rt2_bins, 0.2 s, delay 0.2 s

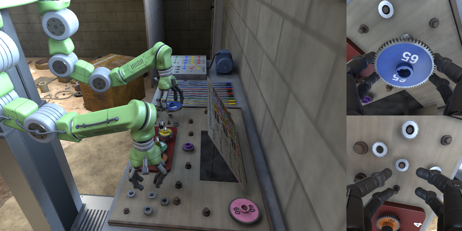R 489 -234 66, 1 0 -100, -97 -25 -1, 37, tips 19 -26 147, 18 26 147, -18 26 147, -18 -26 147. L 511 229 91, 16 -11 -98, 58 82 0, 84, tips 19 50 147, 18 -50 147, -18 -49 147, -18 50 147. Base. Camera 650 -767 656, -11 84 -53, 99 11 -4

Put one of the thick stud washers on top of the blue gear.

0 134 128 125 128 130 128 181 128 128 128 128 128 128 128 128 128 128 128 128 134 128 125 128 130 128 116 128 128 128 128 128 128 128 128 128 128 128 128 130 128 128
